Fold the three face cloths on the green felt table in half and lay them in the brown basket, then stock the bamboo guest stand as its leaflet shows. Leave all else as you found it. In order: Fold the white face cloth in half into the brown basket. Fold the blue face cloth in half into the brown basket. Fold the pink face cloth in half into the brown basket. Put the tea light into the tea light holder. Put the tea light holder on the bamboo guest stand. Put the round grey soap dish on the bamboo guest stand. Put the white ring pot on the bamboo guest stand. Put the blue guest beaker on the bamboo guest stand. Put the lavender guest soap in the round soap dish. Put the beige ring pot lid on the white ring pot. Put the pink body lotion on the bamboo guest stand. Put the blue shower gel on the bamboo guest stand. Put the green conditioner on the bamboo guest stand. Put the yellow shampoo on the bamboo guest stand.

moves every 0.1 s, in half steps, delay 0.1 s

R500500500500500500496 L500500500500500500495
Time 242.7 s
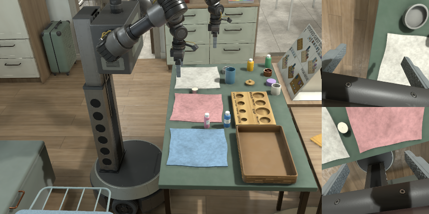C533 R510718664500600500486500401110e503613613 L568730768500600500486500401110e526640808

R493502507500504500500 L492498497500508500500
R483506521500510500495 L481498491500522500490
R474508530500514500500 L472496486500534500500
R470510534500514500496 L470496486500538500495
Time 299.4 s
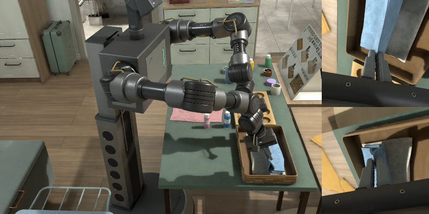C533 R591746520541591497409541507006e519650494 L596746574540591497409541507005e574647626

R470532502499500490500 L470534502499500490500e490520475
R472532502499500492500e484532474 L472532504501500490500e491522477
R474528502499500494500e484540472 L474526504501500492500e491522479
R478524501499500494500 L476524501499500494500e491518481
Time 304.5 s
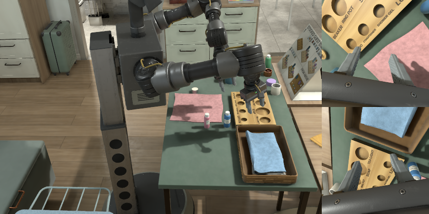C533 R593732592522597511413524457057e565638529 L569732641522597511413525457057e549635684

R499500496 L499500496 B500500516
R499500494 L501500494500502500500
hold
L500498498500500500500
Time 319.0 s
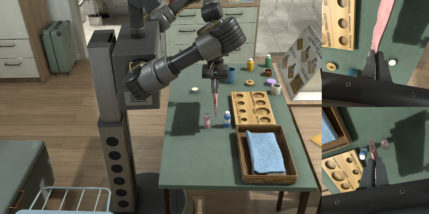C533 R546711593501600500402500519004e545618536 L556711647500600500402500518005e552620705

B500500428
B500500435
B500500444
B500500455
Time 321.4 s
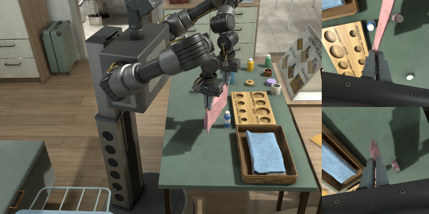C533 R536711564500600500411500546004e515618510 L562711611500600500412501547005e574620668

R560502449497488496500 L537502461497488496500
R567502444497486496500 L542502454497486494500
R574502439497484494500 L548500451497484494500
R582500434497482494500e497504490 L551500446499484494500
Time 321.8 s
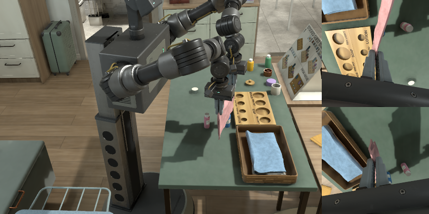C533 R548711554502600499408502539004e515621506 L569711604502600499408503539005e575622663

R586502433499482494500 L555502444499482494500
R590502433499482492500 L556502442497482492500e492506445
R590502433497482492500 L558502441497482492500e490506445
R588502435497482492500 L557502444497482492500
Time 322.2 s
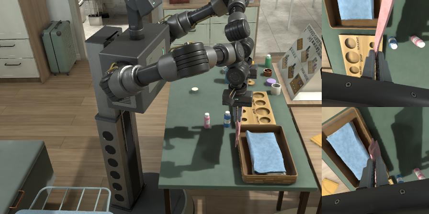C533 R565711540506600499404506528004e515623504 L580711593506600499404506528005e574624652

R586502439497482492500 L555502446499482494500
R583502444499484492500 L555502448499484492500
R580502450499486492500 L554504452499486492500
R573504458499488494500 L549504459497488492500
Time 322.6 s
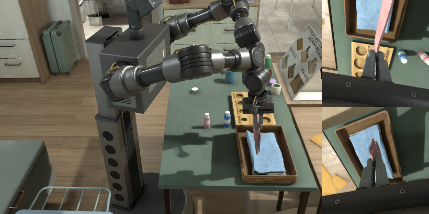C533 R582712528510599499402510516004e519626507 L591712581510599499402510516005e572626640

R566504465499490494500 L546504465497490494500
R557504474499492494500 L543502474499492494500
R546504483497496494500 L538504483499496494500
R537508489499498494500 L533508491499498494500
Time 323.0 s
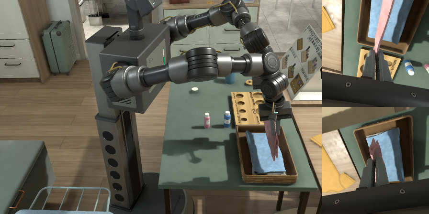C533 R596713520514599499401514509004e524631512 L601713574514599499401514509005e570630631

R532514496499498494500 L530514496499498494500
R528520498499500494500 L530520498
R528524500 L528524498499500496500
R526530498499500496500 L524530499499500496500
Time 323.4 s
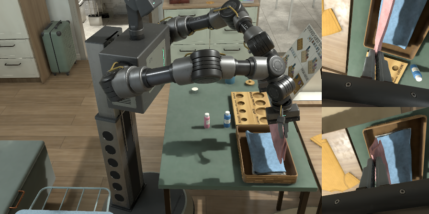C533 R603715518517598499402517508004e528635516 L607715572517599498402517508005e570633628

R522532499499500496500 L520532499499500494500
R514532500499500494500 L514530500
R510528499 L510528499499500496500e501510496
R504526499499500496500 L504526499499500496500e503512495
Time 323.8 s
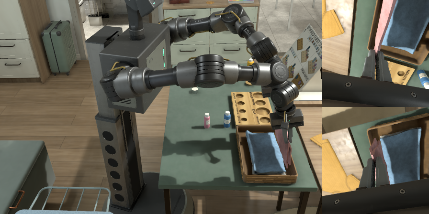C533 R607722518520598499402520508004e530641518 L611722572520598498402520508005e571638627

R502524500 L500524500499500496500e506514497
R500522500499500496500 L500524502499498496500e506514501
R498522500e498518482 L500522500
R492520501499498496500 L494520501499500496500
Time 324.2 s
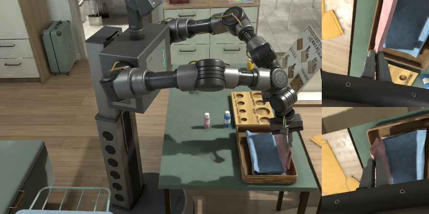C533 R608727518522598498403522508004e531644516 L612727572522598498403522508005e572640627

R486520500499498496500 L486518500499500494500
R480518501499500494500 L478518501499500494500
R474516504499500494500 L472518502499500494500
R472516504501500494500 L472518504501500494500
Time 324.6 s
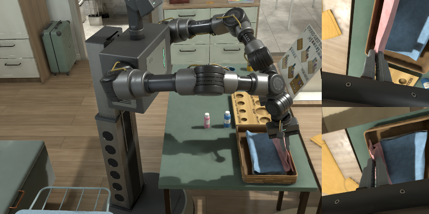C533 R605731518524597498403524507004e529646511 L610731572525597498403525508005e573642628

R472520502501500494500 L474520504501500494500
R472522502501500492500 L474522502499500494500
R472524502499500492500 L472522502499500492500
R470524502499500492500 L470524502499500492500
